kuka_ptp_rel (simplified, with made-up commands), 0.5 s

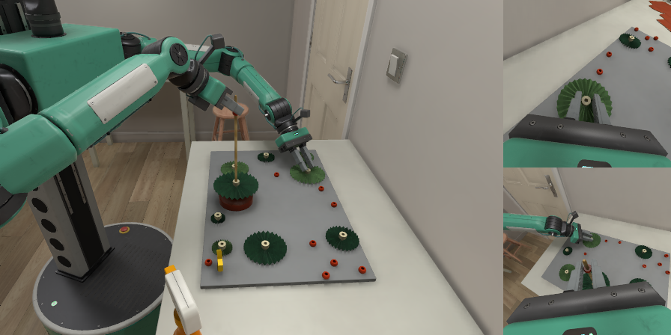R joints 94 38 -76 117 -103 58 29, 571 0 295, 44 62 -65, 82 -58 0, 16. L joints 76 50 -91 94 -115 30 20, 739 209 42, 62 -44 -65, -57 -82 0, 22. Torso joints 545. Base. Camera 829 -668 591, -25 80 -55, 95 32 2

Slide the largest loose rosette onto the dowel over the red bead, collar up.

R: PTP_REL {A1 -9.86, A2 1.41, A3 -7.00, A4 2.42, A5 -14.54, A6 -7.73, A7 3.09}
R: GRIP(14.4)
L: PTP_REL {A1 0.07, A2 -0.35, A3 -0.58, A4 -0.44, A5 -0.49, A6 -0.85, A7 0.33}
L: GRIP(16.2)
